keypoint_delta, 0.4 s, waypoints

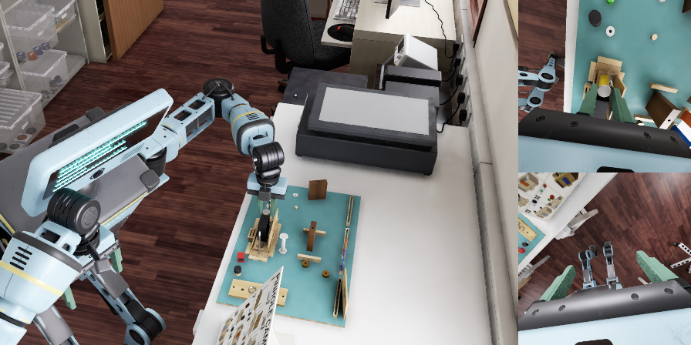R -326 924 732, 0 100 0, -62 0 -79, 110. L 38 1170 1209, 0 100 1, 98 0 -22, 26. Base. Camera 1257, 1 65 76, 100 -1 0

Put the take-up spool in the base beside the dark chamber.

R500500500 L512465478
